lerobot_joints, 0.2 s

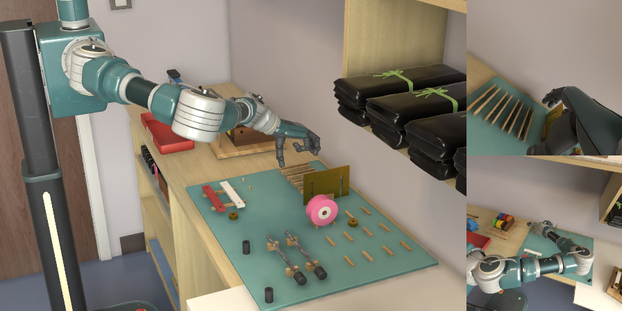R joints 78 61 -101 112 25 -52 80, 580 -212 121, 21 0 -98, 98 -2 21, 83, tips 15 -2 124, 24 95 125, 6 96 125, -10 40 66, -22 39 60. Torso joints 711. Base. Camera -56 -1569 833, 28 86 -43, 94 -33 -4
{"j1.pos": 78.1, "j2.pos": 61.3, "j3.pos": -100.7, "j4.pos": 111.9, "j5.pos": 24.7, "j6.pos": -52.0, "j7.pos": 79.9, "grip.pos": 86, "thumb_x.pos": 14.8, "thumb_y.pos": -2.1, "thumb_z.pos": 124.3, "index_x.pos": 23.5, "index_y.pos": 95.3, "index_z.pos": 125.1, "middle_x.pos": 6.0, "middle_y.pos": 95.5, "middle_z.pos": 125.4, "ring_x.pos": -10.2, "ring_y.pos": 40.2, "ring_z.pos": 66.2, "little_x.pos": -21.6, "little_y.pos": 38.7, "little_z.pos": 59.8, "t1.pos": 710.9, "forward.pos": 0.0, "left.pos": 0.0, "turn_left.pos": 0.0}

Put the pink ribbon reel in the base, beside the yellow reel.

{"j1.pos": 79.0, "j2.pos": 68.1, "j3.pos": -101.8, "j4.pos": 110.6, "j5.pos": 27.0, "j6.pos": -44.7, "j7.pos": 74.4, "grip.pos": 86, "thumb_x.pos": 14.9, "thumb_y.pos": -2.1, "thumb_z.pos": 124.4, "index_x.pos": 23.5, "index_y.pos": 95.2, "index_z.pos": 125.1, "middle_x.pos": 6.0, "middle_y.pos": 95.1, "middle_z.pos": 125.3, "ring_x.pos": -10.2, "ring_y.pos": 40.3, "ring_z.pos": 66.3, "little_x.pos": -21.4, "little_y.pos": 38.7, "little_z.pos": 59.8, "t1.pos": 710.2, "forward.pos": 0.0, "left.pos": 0.0, "turn_left.pos": 0.0}
